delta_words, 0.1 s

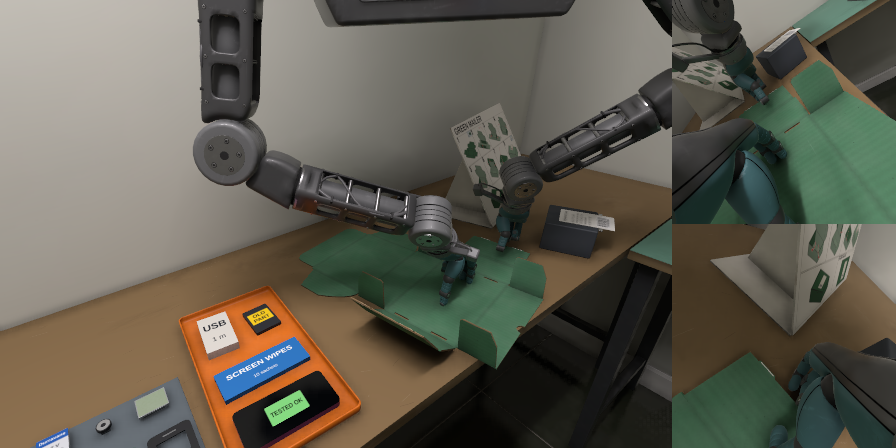R 397 511 814, -10 98 -20, 46 22 86, 28, tips 16 17 107, 16 76 107, 6 44 74, -10 40 66. L 235 497 643, 1 100 0, -67 0 -74, 85, tips 15 3 124, 23 -96 125, 6 -98 124, -10 -41 64. Base. Camera 513, -2 46 89, 100 4 0

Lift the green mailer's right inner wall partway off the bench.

R left 9 down 3 near 10 tipaway 0 open 1t500501500i500501501m500500501r500500500 L left 6 down 12 near 2 tipnear 2 tipleft 2 close 1t500499500i500499500m501501502r500500500
